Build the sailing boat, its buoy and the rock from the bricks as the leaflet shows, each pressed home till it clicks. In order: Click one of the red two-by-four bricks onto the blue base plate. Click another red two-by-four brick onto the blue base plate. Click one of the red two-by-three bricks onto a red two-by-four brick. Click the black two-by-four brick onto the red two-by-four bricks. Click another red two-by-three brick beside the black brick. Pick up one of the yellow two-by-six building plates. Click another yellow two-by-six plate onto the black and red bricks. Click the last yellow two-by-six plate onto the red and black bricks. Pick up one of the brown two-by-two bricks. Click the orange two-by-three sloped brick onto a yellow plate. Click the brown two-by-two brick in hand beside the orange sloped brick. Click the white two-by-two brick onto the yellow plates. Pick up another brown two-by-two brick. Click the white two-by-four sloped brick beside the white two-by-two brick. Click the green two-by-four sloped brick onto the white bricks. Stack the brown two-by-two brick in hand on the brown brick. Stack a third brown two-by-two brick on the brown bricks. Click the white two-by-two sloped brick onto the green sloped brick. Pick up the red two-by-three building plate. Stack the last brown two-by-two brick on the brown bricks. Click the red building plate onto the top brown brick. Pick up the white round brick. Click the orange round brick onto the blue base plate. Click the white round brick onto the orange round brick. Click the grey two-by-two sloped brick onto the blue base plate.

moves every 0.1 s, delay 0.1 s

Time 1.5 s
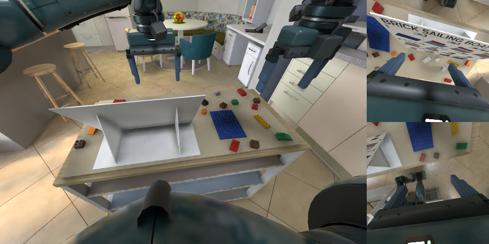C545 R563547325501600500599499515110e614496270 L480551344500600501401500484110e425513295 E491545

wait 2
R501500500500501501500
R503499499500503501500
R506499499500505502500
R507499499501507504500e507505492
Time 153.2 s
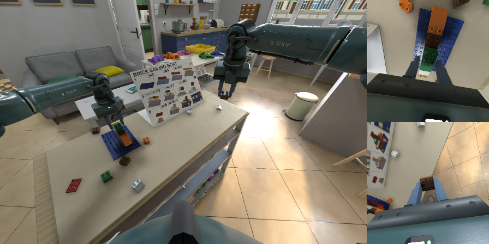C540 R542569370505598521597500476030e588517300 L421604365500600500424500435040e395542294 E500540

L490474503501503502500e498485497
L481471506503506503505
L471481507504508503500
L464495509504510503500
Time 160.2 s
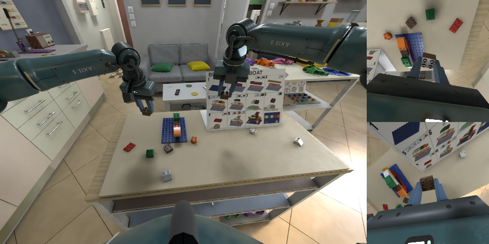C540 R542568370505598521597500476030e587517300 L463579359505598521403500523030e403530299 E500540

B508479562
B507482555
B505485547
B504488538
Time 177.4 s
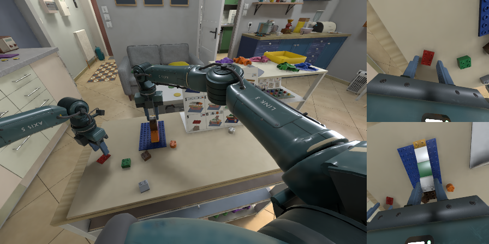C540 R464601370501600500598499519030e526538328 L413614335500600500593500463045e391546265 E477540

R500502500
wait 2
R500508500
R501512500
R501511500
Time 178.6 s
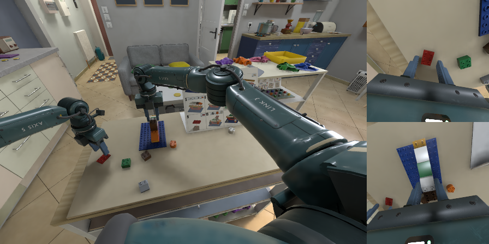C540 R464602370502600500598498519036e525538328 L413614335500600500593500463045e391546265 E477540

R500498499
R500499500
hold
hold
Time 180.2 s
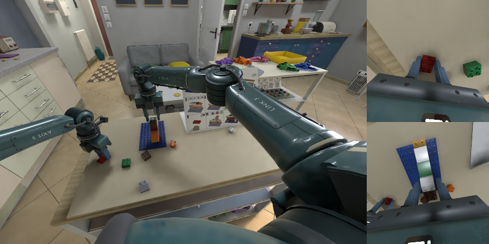C540 R464601370502600500598498519040e525538328 L413624335500600500593500462031e392550266 E477540

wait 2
L500499500
L500493500
L499486499
L499480494500496500500
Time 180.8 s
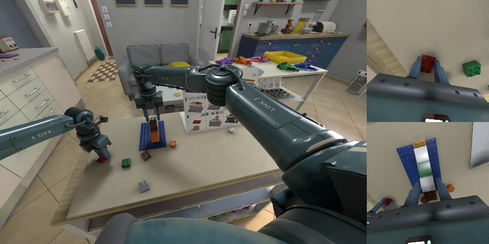C540 R464601370502600500598498519040e525538328 L413622335500600500593500462031e392550266 E477540

R500499500500500500505 L500477488500491500500
R500492500 L500476482500486500500
R500484499500499500500 L500478479499484500500
R499476494500497500500 L500478477499483500500
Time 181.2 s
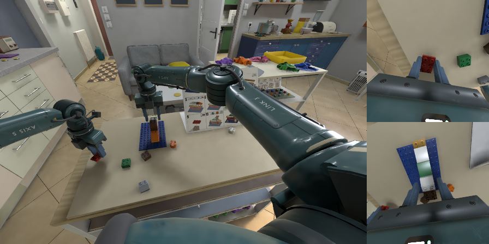C540 R465599370502600500598498519045e526536328 L413612329500600501597500477031e385543259 E477540

R498473488500493500500 L501479477500483500500
R497482478500490500500 L500479477500483500500
R496496468500488501500 L500479478499483500500
R494507460500486501500 L500480478499483499500
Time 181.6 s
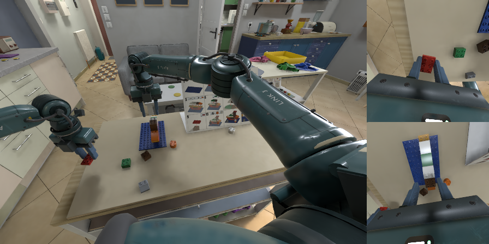C540 R464591365502600500596498528045e529532329 L413603321500600501600500500031e381540253 E477540

R493513455500484500500e510496502 L500480477499484500500e492487482
R493517454500483500500 L500479477499484500500
R494520456500483500500 L500480478499484500500
R495528466499484500500 L500484483500489500500
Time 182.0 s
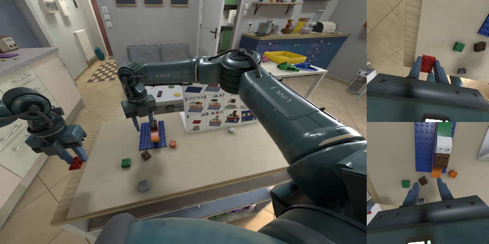C540 R461596344501600501585499553045e533531330 L413593309500600500596500528031e376533243 E477540

R496536476499485501500 L499490488500495500500
R498537488499489501500 L500495494
R499533496500493500500
R500521500
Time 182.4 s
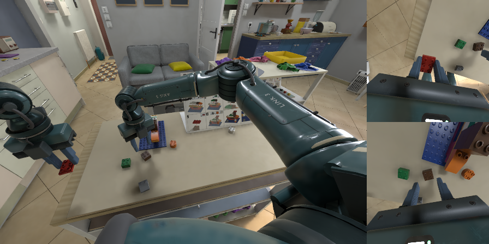C540 R459609335500600500574500567045e533537330 L413589305500600501594500535031e375532240 E477540

R500510500
hold
R500501500
hold
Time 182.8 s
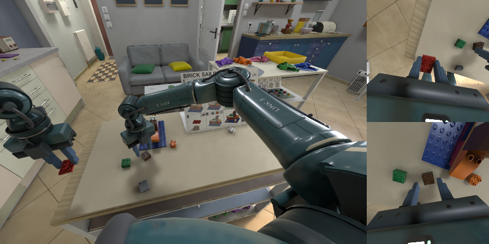C540 R459615335500600500572499569045e532540330 L413589305500600500594500535031e375532240 E477540

hold
hold
R500510500
R500520500
R500520500
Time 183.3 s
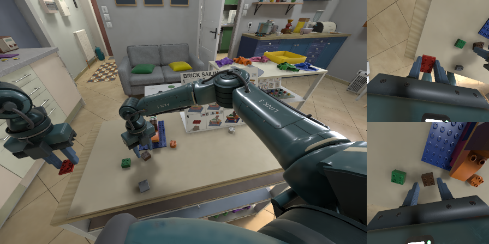C540 R459618335500600500572500569045e531541330 L413589305500600500594500535031e375532240 E477540

R500514501
R500508500
hold
hold
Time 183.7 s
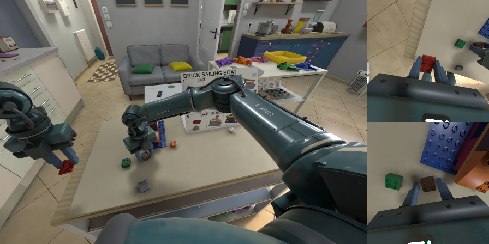C540 R459624335500600500572500569045e530545330 L413589305500600500594500535031e375532240 E477540

R501500500500500500460
R501500500500500500460
R500500500500500500460
R500499500500500500466
hold
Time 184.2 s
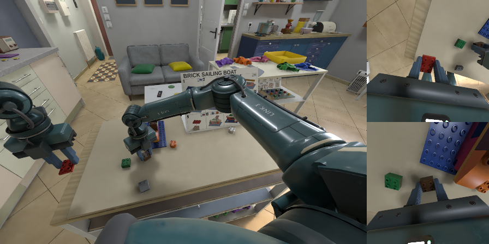C540 R459624335500600500572500569031e531545330 L413589305500600500594500535031e375532240 E477540

R500500500
R500499500
R500493500
R500483500500501500500
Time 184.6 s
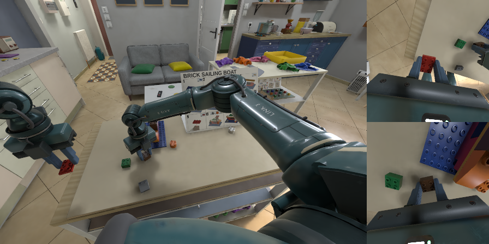C540 R459623335500600500572500569030e531545330 L413589305500600500594500535031e375532240 E477540

R500469500500505500500
R500458500499511500500
R500453500499514500500e504471499
R500453502500515500500e504472498
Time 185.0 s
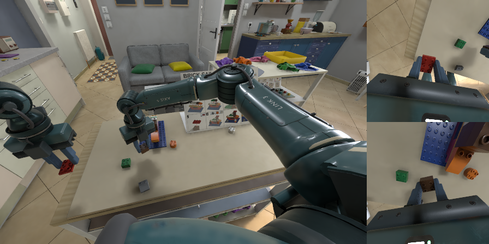C540 R459608335500600500579500561030e533538330 L413589305500600500594500535031e375532240 E477540

R502460510500515500500
R505470519500514500500
R508480532500514500500
R509489542500515500500
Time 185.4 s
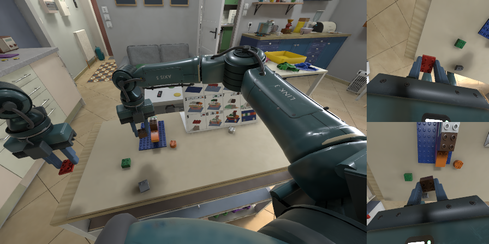C540 R461591343500600500592500539030e535528330 L413589305500600500594500535031e375532240 E477540

R510494545500516500500
R509497541500514500500
R507503530500509500500
R504509518
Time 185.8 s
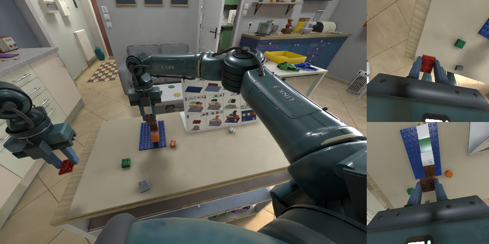C540 R465590359500600499598500521030e534529330 L413589305500600500594500535031e375532240 E477540

R502509509
R500507503
R500504500
hold
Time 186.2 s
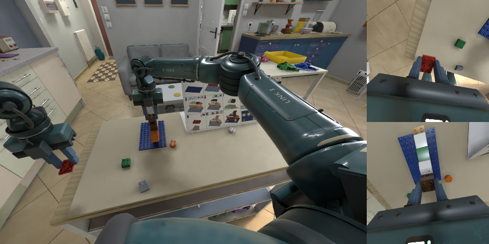C540 R466593362500600500598500520030e533532330 L413589305500600500594500535031e375532240 E477540

hold
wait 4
R500502501500501499500
R500505502
R500507501
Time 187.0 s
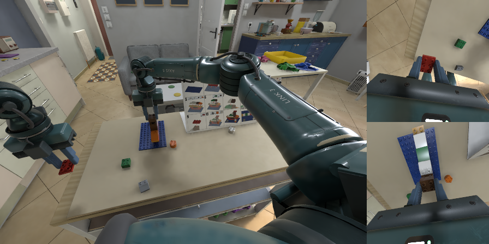C540 R466594363500600500598500519030e533532330 L413589305500600500594500535031e375532240 E477540

R500506500
R500504500
hold
hold
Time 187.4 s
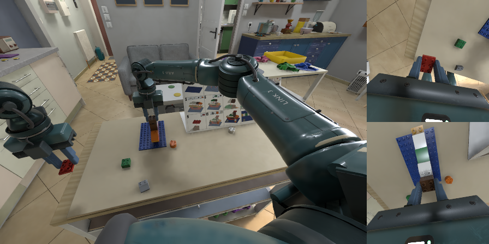C540 R466595363501600500598500519030e533533330 L413589305500600500594500535031e375532241 E477540

R500508500
R500512500
R500513500
hold
L499501502
hold
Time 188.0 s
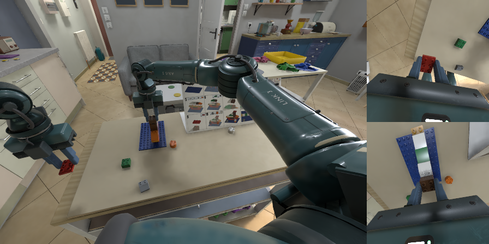C540 R465596363500600500598500519030e532533331 L413589305500600501594500535031e374532241 E477540

hold
R500508500
R500503500
R501499500
R501497499
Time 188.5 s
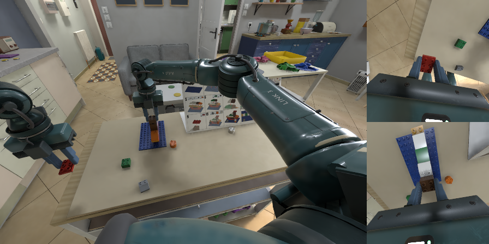C540 R466595363501600500598499519030e533533330 L413589305500600500594500535031e375532241 E477540

hold
R500500500
R500503500
R500506500
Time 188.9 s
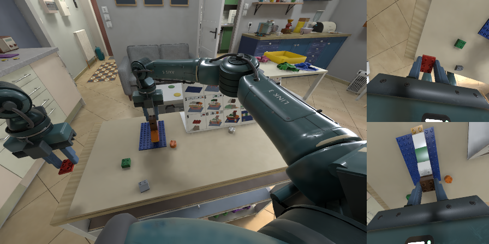C540 R466595363501600500598499519030e533533330 L413589305500600500594500535031e375532240 E477540

R500509500
R500511500
R500512500
hold
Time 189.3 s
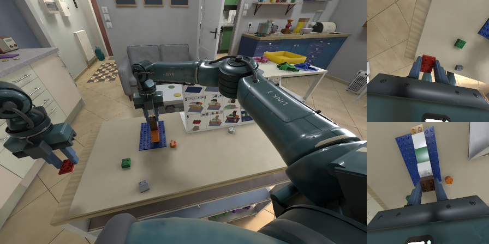C540 R466597363500600500598500519030e533534330 L413589305500600501594500535031e374532241 E477540

hold
R500504500
R500500500499500499510
R500499500
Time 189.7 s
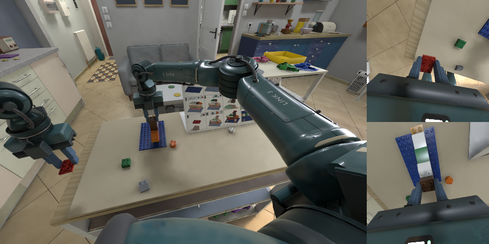C540 R466596363501600500598499519030e533534330 L413589305500600500594500535031e375532241 E477540

R500499500500500500500
hold
hold
hold
R500491500
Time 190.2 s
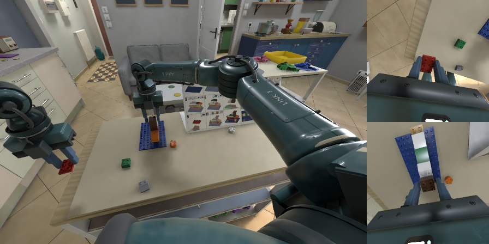C540 R466596363501600500598499519040e533533330 L413589305500600500594500535031e375532240 E477540

R501480500500501500500
R502469500501506500500
R505465499502512501505e508477498
R513475497502513501500
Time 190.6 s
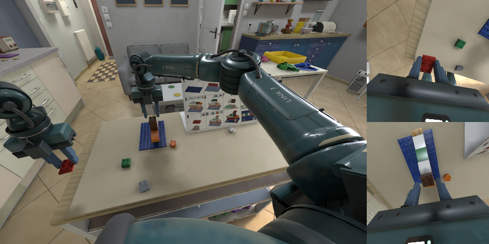C540 R466588363501600500599499515040e533530330 L413589305500600500594500535031e375532240 E477540

R523491496502513500500
R531507495503515499500
R536518494503518499500
R538523493503519500500
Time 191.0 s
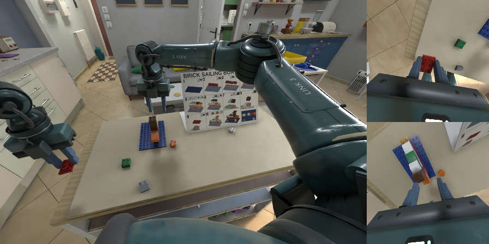C540 R475583361501600505600499494045e545524330 L413589305500600500594500535031e375532240 E477540

R538524493503518500500
R537523493503518499500
R535522494503517498500
R527517495502511499500
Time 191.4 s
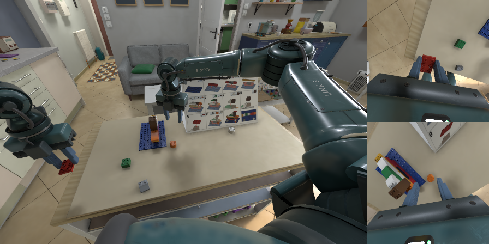C540 R492593358503600509594500466045e561526330 L413589305500600500594500535031e375532240 E477540

R518511496501506500500
R508505498
R502502500
hold
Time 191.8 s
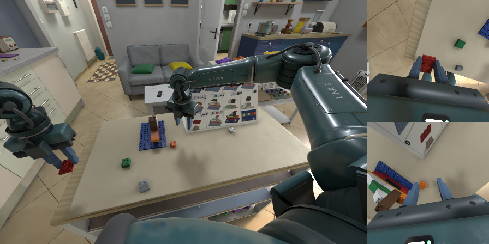C540 R500599356505599511590501456045e568527329 L413589305500600500594500535031e374532240 E477540

hold
B500499499
B500495493
B499487481
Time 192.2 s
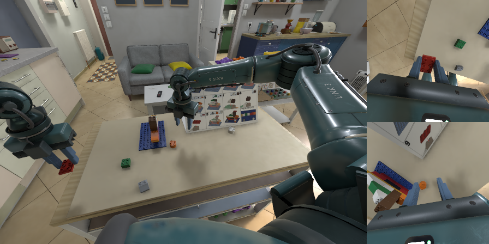C540 R501599357505599511590500456045e568527329 L413589305500600500594500535031e375532240 E477540

B498479469
B497474461
B496473459
B497476464
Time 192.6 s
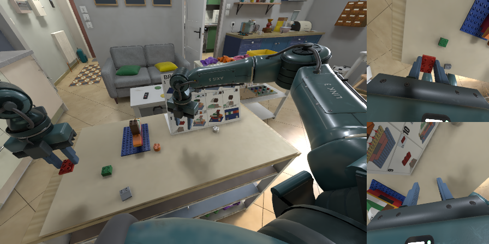C540 R500599357505599511590500456045e568527329 L413589305500600500594500535031e374532240 E477540

B498482473
B499490485
R499500499500500499500
hold
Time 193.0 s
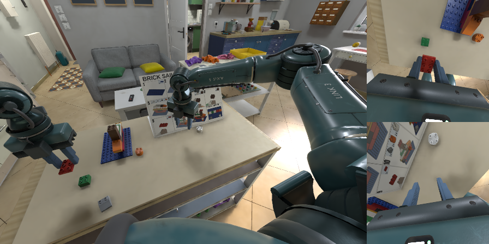C540 R500599356505599511590501456045e568527329 L413589305500600500594500535031e374532240 E477540

hold
hold
hold
hold
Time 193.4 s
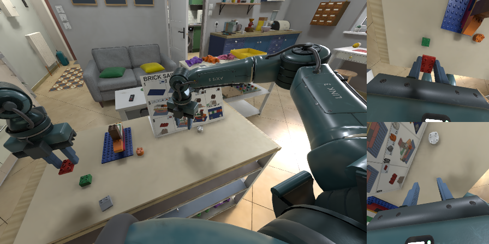C540 R501599356506599511590500456045e568527329 L413589305500600500594500535031e375532240 E477540

R501500501 L500500501
R506503504 L502499507
R513507509 L505498514
R523513517 L509496526
R531517524 L512494537
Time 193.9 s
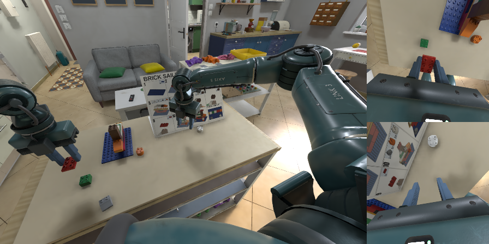C540 R503600358506599511590500456045e570528329 L414588308500600500594500535031e376532243 E477540

R535519528 L513494543
R534520527 L513494545
R528521521 L514494545
R520520514 L514494545
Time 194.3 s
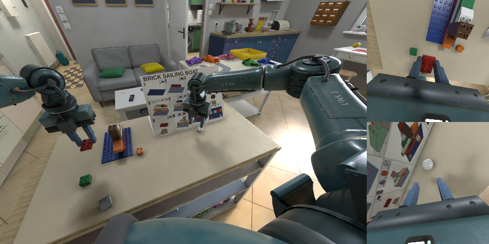C540 R517608369506599511590500456045e577533327 L419586326500600500594500535031e386531259 E477540

R510514507 L513495543501500501500
R503508502 L512498539
R499503500 L509503528
R499501500 L505507517
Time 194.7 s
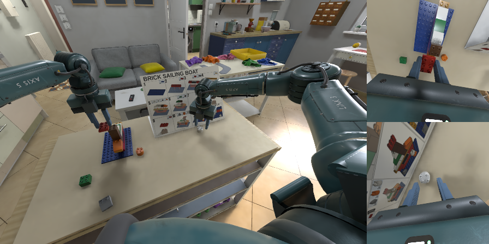C540 R523615373506599511590500456045e579537327 L425584344500600499594500535031e401532273 E477540

L501508508
L500507502
hold
hold
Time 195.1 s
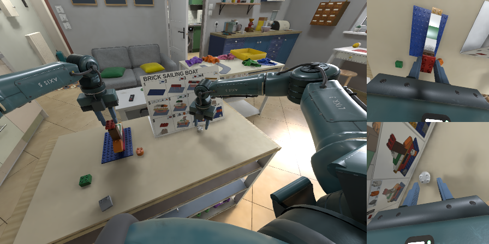C540 R523615373506599511590500456045e579537327 L427587348500600500594500535031e406533276 E477540

hold
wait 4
L500504500501500500500
L500507500
L500507499
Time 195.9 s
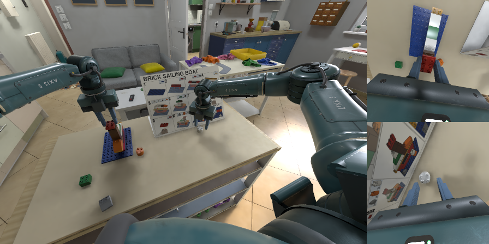C540 R523615373506599511590500456045e579537327 L426588348500600501594500535031e405534276 E477540

L500504500
L500505500
L500506500
hold
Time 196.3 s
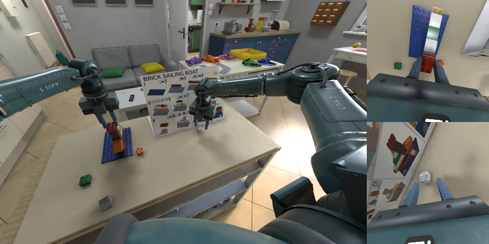C540 R523615373506599511590500456045e579537327 L426590348500600501594500535031e405535276 E477540

hold
L500507500
L500512500
L500512500
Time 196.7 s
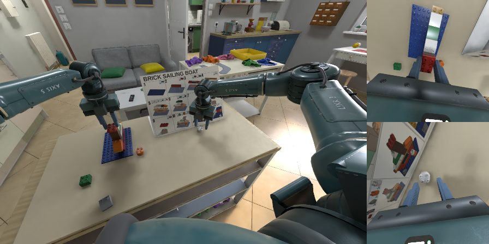C540 R523615373506599511590500456045e579537327 L426591349500600501594500535031e405535276 E477540

L500510500500500500500
hold
hold
R497505505
R495509510
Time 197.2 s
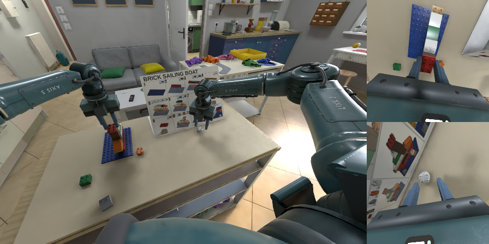C540 R522615374506599511590500456045e578537328 L426592349500600502594499535031e405536276 E477540

R496515508
R499518503e495505502
R501516501500501500500e497503501 L500505500
R499510501500501501460 L500501500500500500510
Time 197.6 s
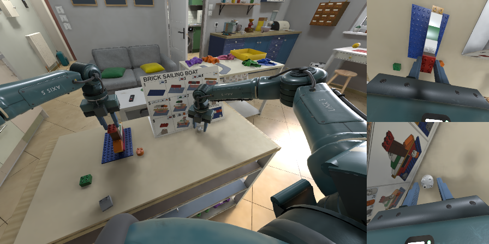C540 R522622376506599511590500456045e575540329 L426592349500600502594500535031e405536276 E477540

R499505500500500500460 L500500500
R500501500500500500460
R500500500500500500467
R500500500
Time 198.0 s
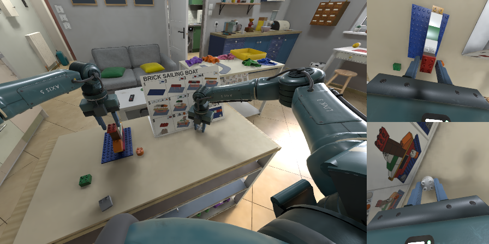C540 R522623376505599511589500455030e575540329 L426591348500600502594500535041e404536276 E477540

hold
R500499500 L500499500
R500493500 L500493500
R500487498 L501486500500499500500
R503487490500501500500 L508484497499495500500
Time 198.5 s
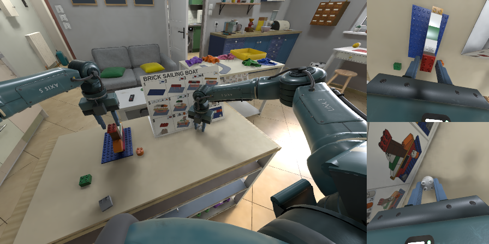C540 R522621376505599511589500455029e575540329 L426589348500600502594500535041e404535276 E477540

R506489480500504500500 L516487493498490499514
R505488470500514500500 L524492489498481499500
R502486463500524500500 L530497486498474499500
R499486462499530500500 L534500485497471499500
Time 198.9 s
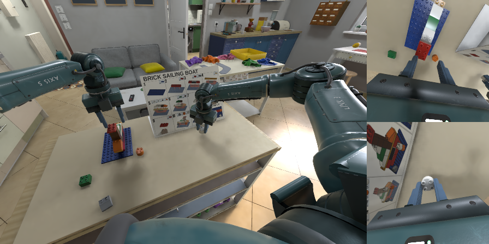C540 R523615363507599510579501438029e583535325 L436585344501600499581499559055e405532276 E477540

R497487464499532500500 L534502486497470498500
R495487466499533499500e501491498 L528510489498471498500e502499501
R494488466499533499500e500490499 L521519491498472498500
R493488466499533500500 L512527495498472497500
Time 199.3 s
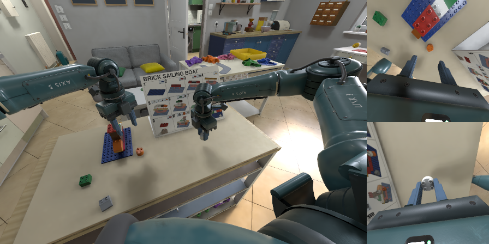C540 R522609350511599506546500411029e584533324 L448588340504600498553500585055e407531277 E477540

R493488466499533500500 L506534498499471497500
R493487466499533500500 L502537500499470497500
R493487466500532500500 L500536500499472497500
R493487466500532500500 L500533500500478498500
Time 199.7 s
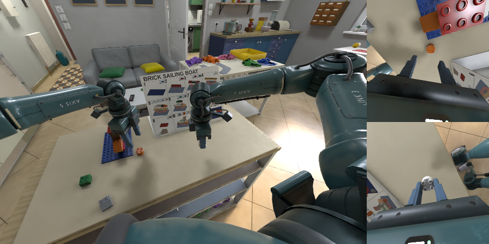C540 R519604335512599500498500400029e584530324 L451602339510600499511500599055e406537277 E477540

R493488467499531500500e496492500 L500530500500485499500
R494491474499521500500e496491500 L500520500500492499500
R496493481500510500500 L500510501
R498497490500504500500
